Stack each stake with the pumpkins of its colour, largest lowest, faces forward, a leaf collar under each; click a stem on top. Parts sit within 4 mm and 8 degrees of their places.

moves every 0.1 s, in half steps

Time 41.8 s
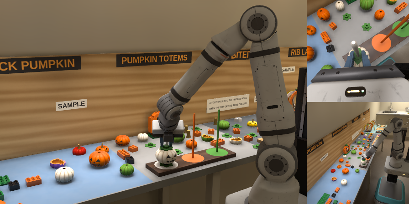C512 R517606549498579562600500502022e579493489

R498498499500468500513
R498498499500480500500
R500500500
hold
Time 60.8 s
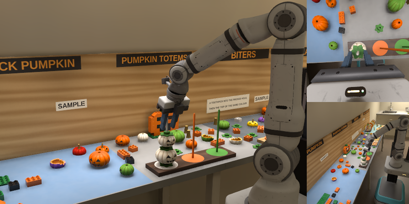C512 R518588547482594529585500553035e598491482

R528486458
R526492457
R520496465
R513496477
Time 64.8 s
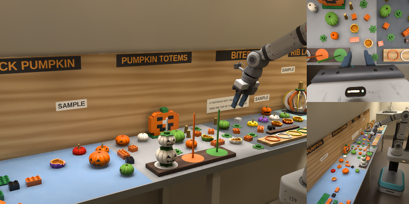C512 R598581606477592532582501558038e661491515

R530538610509494505500
R528540612509494505500
R530542613509496505500
R530542610509496505500
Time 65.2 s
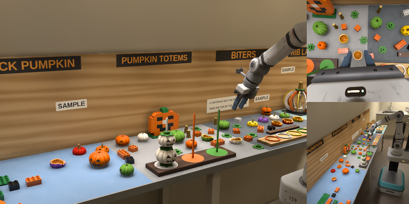C512 R604589629472589536579500561038e653492530

R530542610509494505500
R530542610509494505500
R528542612508496506500
R528544609508496506500
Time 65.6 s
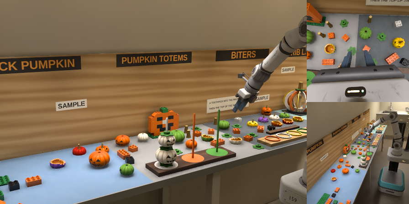C512 R611598652466586539577501564038e649496551

R528544609508494506500
R528544609508494506500
R528544609508496506500
R526544605508496506500
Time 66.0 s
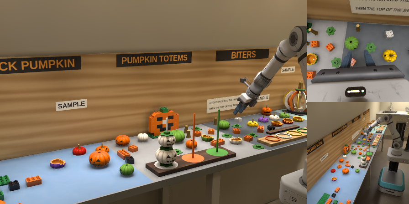C512 R617607675461582542574501567038e650506571

R522540594508496506500
R519536579506496505500
R512526553
R508518532504498501500
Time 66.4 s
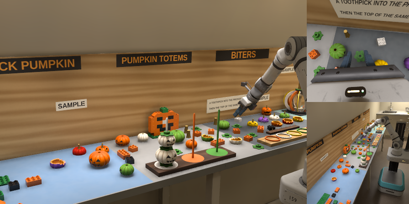C512 R620613689458579544572500569038e652516585

R502508514
hold
hold
hold
R498516499
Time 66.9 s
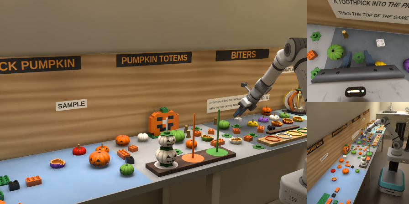C512 R621614690457579545572500569038e652517587

R498536499
R500550500
R500552500
R501544498
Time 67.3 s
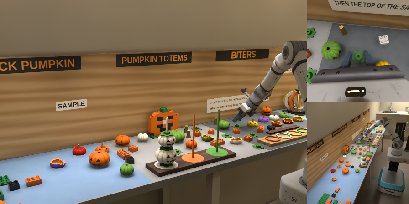C512 R620621690457579545572500570038e651521590

R500532500
R500516500
hold
hold
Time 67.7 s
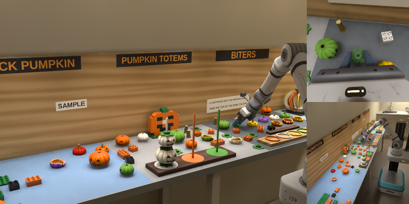C512 R621627690457579545572500569038e651523592

hold
hold
R501500498499500502482
hold
R500500500
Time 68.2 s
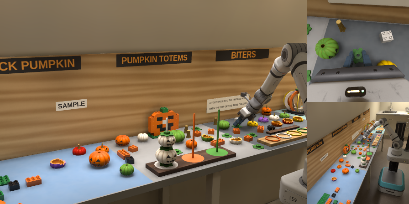C512 R621627690457579544572501569023e652523592

hold
hold
hold
R498478496500502500496
R493454489500504500500
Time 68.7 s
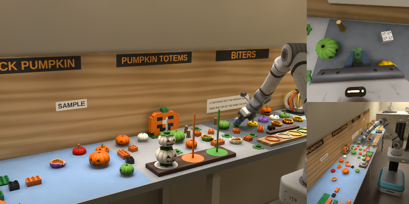C512 R621627690457579544572501569022e651522592

R480426471501506498500
R465414451500510500500
R454412433500512500505
R450420425498512499500
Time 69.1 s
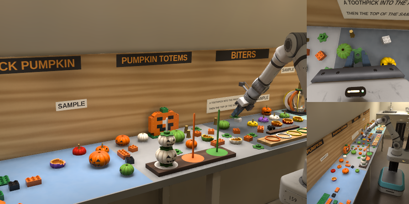C512 R615612683460578547576500565022e649510578

R447430419498510499500
R445436415500510500500
R443442411500508500500
R443446408499506502500
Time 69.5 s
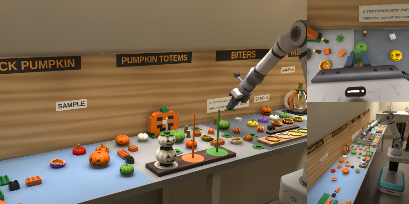C512 R603596663464579550581500558022e646500558

R443450408499506502500
R442452406
R441454404500504500500
R441456404
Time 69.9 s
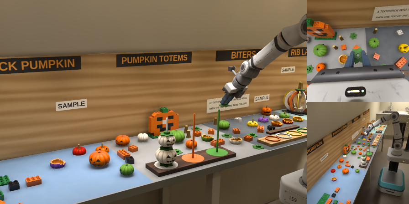C512 R592587646466579551583500556022e647494541

R442458403499502502500
R440462401497502500500
R440464401
R439464400
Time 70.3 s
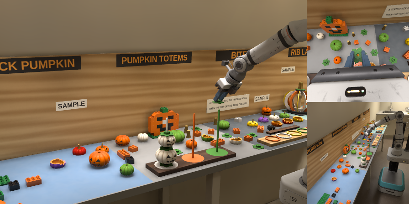C512 R578577623467579552584500554022e651492527

R440466399
R440468399499502502500
R440470399
R440472399
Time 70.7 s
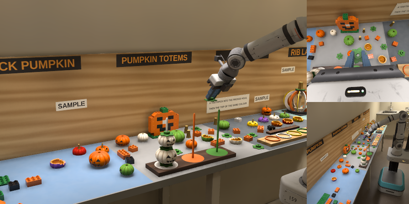C512 R566570602467578553585500553022e656491520

R440476399
R438480397497502500500
R437484396497506500500
R440494399498508499500
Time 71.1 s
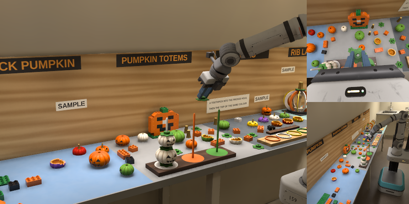C512 R554565581468578553586500551022e656491520

R449516413500510500500
R459534432499510502500
R476536460
R488530483497504500500
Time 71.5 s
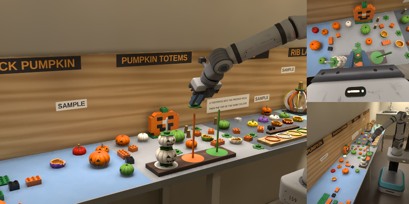C512 R545570566471578555589501546022e648491521

R498518496
hold
hold
hold
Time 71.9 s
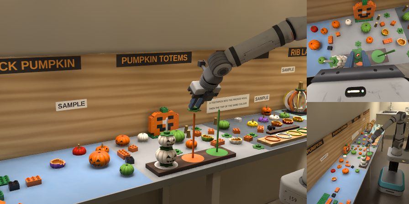C512 R545572566471579555589501545022e647492521

R500510500501500498500
R500518503
R500522503
R502520501
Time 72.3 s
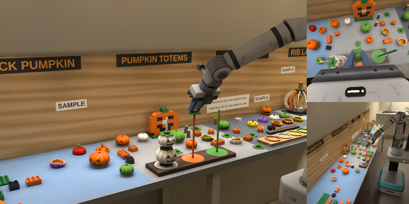C512 R545576566472579555589500545022e645492521

R500524500
R500534500
R500556500500502500500
R500574500500504500500
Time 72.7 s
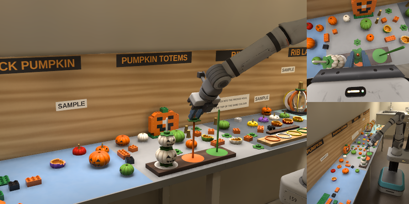C512 R545585566473578556590500544022e642492522

R500582500500504500500
R500584500500506500500
R500584500
R500584500500504500500
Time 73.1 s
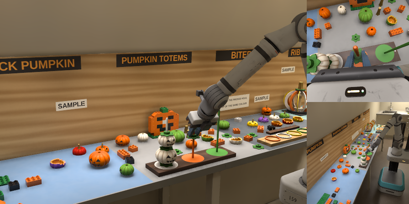C512 R545601566474578557591500541022e630495523

R500582500500504500500
R500582500500504500500
R500570500
R501554498499502502500
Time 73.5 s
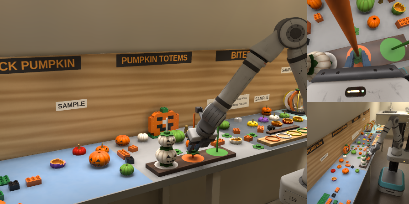C512 R544619566476578557592500539022e617500525

R501534498
R500520500500500500513
hold
hold
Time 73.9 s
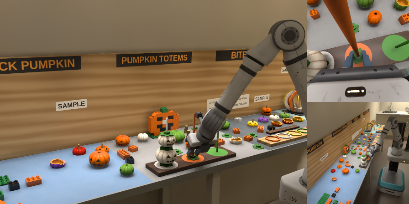C512 R544622566476578557592501538030e613501525

hold
hold
hold
R504484488
R508464473
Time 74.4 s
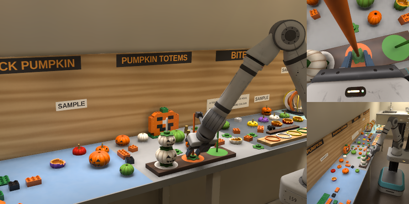C512 R545622566476578557592501538035e614501525

R506438454
R499420440
R484414431
R466416430498498499500
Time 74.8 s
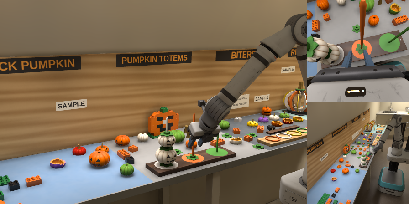C512 R544606553475578557592501538035e626496519

R444424435
R429432441
R415444446
R405454455500498500540
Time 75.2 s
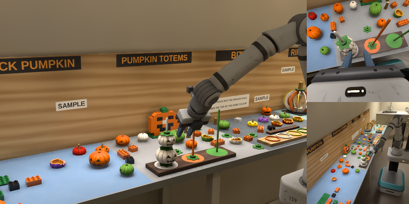C512 R530592541476579557592500539035e624497516

R395468468500498500540
R388480483500498500540
R383496499500496500540
R385508513500494500540
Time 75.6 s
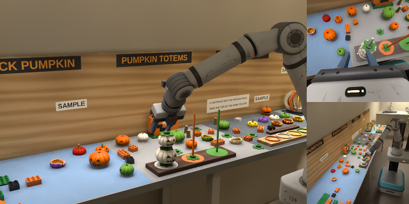C512 R508587536475579556591500540054e607505513

R386518527499490502540
R390524535499486502536
R392528542499482502500
R394530543500480500500
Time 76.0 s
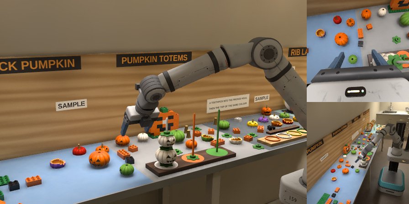C512 R485591543471580553588500548090e590517516

R393534545500478500500
R397538546499478502500
R400546546499478502500
R408552542499480502500
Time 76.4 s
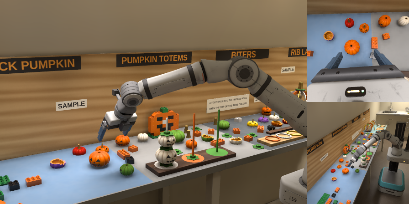C512 R466598550465580548580500559099e575534521

R425558533500484500500
R447558525500488500500
R470546515
R487532507
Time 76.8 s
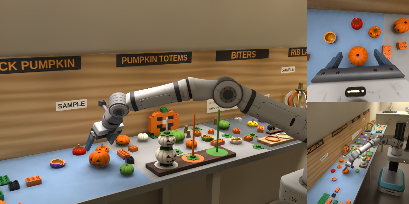C512 R451611557461581543574499567099e566550525

R496514499
hold
hold
hold
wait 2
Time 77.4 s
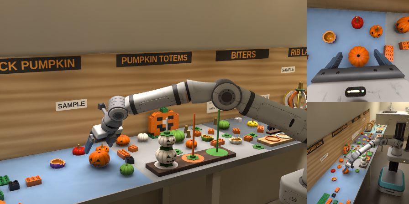C512 R451613557460581544574500568099e566551525

R502514501
R502532501
R502546501
R502546501
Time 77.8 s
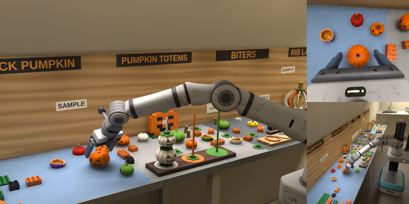C512 R451617557460581544574500568099e565553525

R503540500
R500528500
R500514500
hold
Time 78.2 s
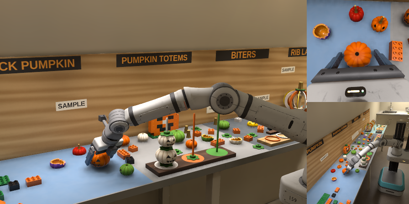C512 R451625557460581544574500567099e564555525

hold
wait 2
R500500500500500500480
hold
hold
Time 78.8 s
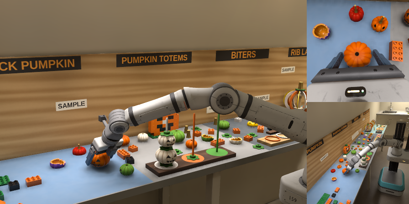C512 R451625557460581544574500568091e564555525

hold
hold
hold
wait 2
R506476499500496500505
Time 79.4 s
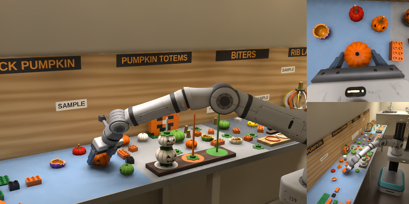C512 R451625557460581543574500568082e564555525

R514452501500494500500
R535418505500486503500
R553406507500478500500
R572398509500472500500
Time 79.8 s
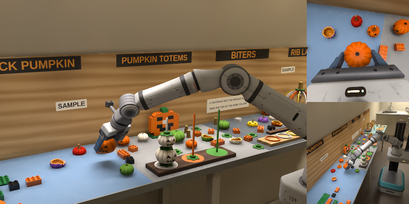C512 R459608558455581538565500576082e572538526

R581406511500470500500
R587414510500470500500
R591418508498470499500
R595424509500470497500
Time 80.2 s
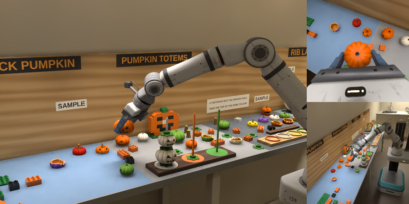C512 R477591559447581527546500589082e592516529

R599428510501470498500
R602432507500470500500
R605436507500472500500
R608442509498472499500
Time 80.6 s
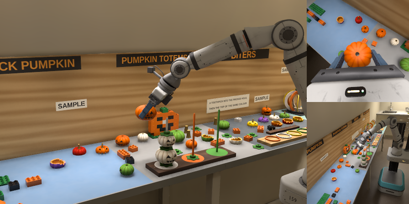C512 R499577561443580516526500596082e615501530

R611448509500472497500
R612450507500474497500
R612454507500474500500
R616460508500474500500
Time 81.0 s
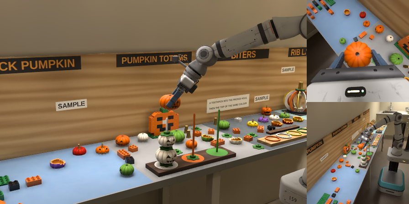C512 R523568562441580505507500600082e637493527

R615470510500474500500
R603492508500478497500
R582514506500484497500
R549526506500490497500
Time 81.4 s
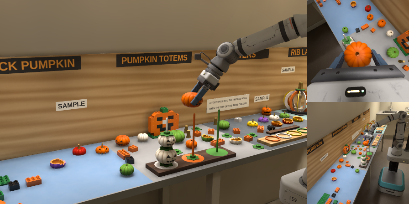C512 R543567564441581496493499600082e653491522

R523526503
R506518502500498500500
hold
hold
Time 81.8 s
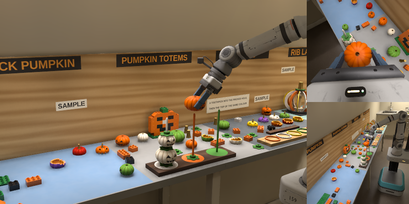C512 R544570564441581496492499600082e654491522

R498510499
R498520499
R498524499
R500522500
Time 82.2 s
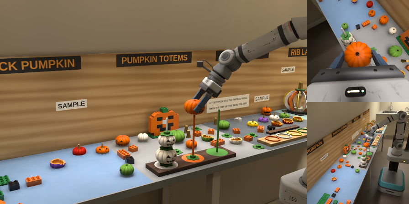C512 R544574564441581496492499600082e652491522

R500532500
R500546500
R500566500
R500580500
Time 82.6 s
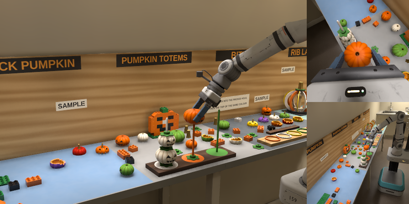C512 R544586564441581495491499600082e648492525

R500588500
R502590501
R502592501
R502590501
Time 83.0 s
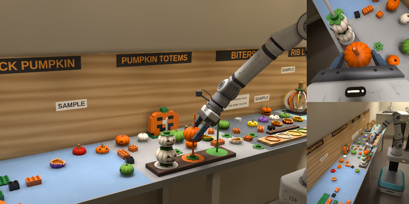C512 R544605564441581495491500600082e638494531

R500578500
R500564500
R500542500
R500524500500500500514
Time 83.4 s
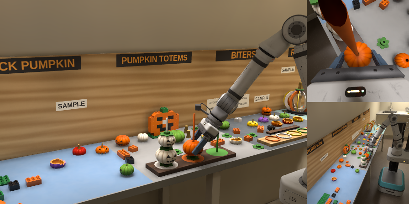C512 R543617564441581495492500600082e628497537

R501508498
hold
hold
hold
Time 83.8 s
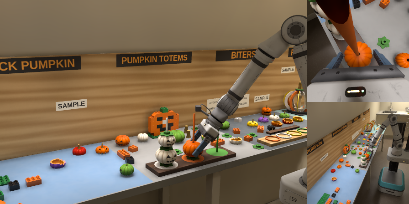C512 R544618564441581495492500600096e628497537

hold
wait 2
R513484500
R528464497500500497500
R552442485499502494500
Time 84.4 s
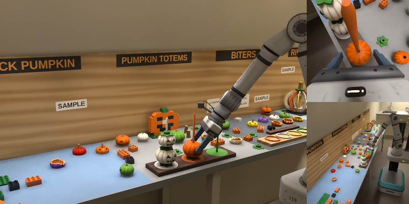C512 R547613563442581495492500600096e632496535

R571432475499504492500
R589434468502502488500
R602444474501498486500
R608460499501492486500
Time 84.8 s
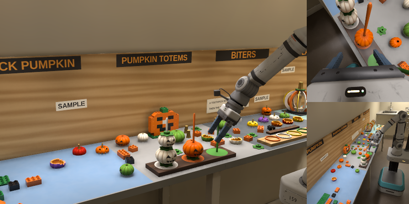C512 R564601558448585496492500600096e654491522

R608472527500486487460
R604484552500480490460
R599494566501476493460
R591500575500476497460
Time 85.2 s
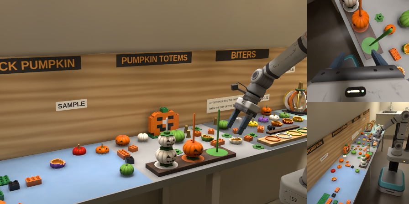C512 R586597567454588491480500598084e661491515

R587504580500476500460
R583506582500478500463
R582510583500480503500
R580516586498482506500
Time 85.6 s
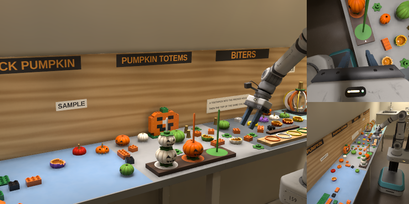C512 R606598586455588482463500593044e656491523

R578524585495484509500
R572534583494488513500
R569542578493494515500
R556550565493498515500
